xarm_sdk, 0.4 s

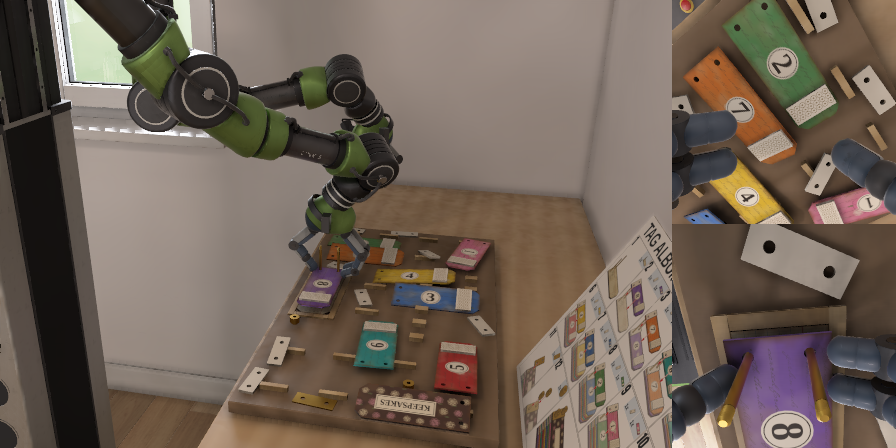R 398 168 37, -2 4 -100, 100 1 -2, 45, tips 0 -31 129, 12 31 131, -12 31 131. L 443 344 146, -1 0 -100, 66 75 0, 50, tips 0 35 131, 12 -33 132, -12 -33 132. Base. Camera 638 -930 583, -19 91 -37, 98 21 1
right.set_servo_cartesian([398.1, 167.7, 37.3, -178.9, -2.4, 90.6])
right.set_gripper_position(301)
right.move_thumb(0.0, -31.2, 129.4)
right.move_index(11.5, 30.6, 131.1)
right.move_middle(-11.5, 30.6, 131.1)
left.set_servo_cartesian([442.5, 343.6, 146.2, -179.8, -0.2, 139.0])
left.set_gripper_position(339)
left.move_thumb(0.0, 34.5, 131.5)
left.move_index(11.5, -32.8, 132.3)
left.move_middle(-11.5, -32.8, 132.3)
base.move(0.0, 0.0, 0.0)

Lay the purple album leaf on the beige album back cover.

right.set_servo_cartesian([399.0, 167.6, 25.7, -178.9, -2.4, 90.6])
right.set_gripper_position(200)
right.move_thumb(0.0, -16.1, 123.3)
right.move_index(11.5, 18.5, 127.0)
right.move_middle(-11.5, 18.4, 126.1)
left.set_servo_cartesian([442.3, 343.4, 146.3, -179.8, -0.3, 139.0])
left.move_thumb(0.0, 34.2, 131.9)
left.move_index(11.5, -33.2, 133.1)
left.move_middle(-11.5, -33.2, 133.1)
base.move(0.2, 0.2, 0.0)
